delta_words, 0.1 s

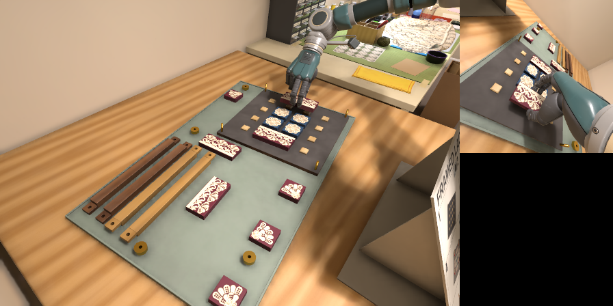R 233 459 780, -4 100 -6, -53 -8 -85, 44, tips 15 18 124, 24 76 125, 6 76 125, -10 43 56, -22 42 51. Base. Camera 522, 2 66 75, 100 -3 0

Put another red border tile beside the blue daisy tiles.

R right 1 down 7 away 4 tipaway 0 close 15t501512498i499494499m500494498r500500500l501499501
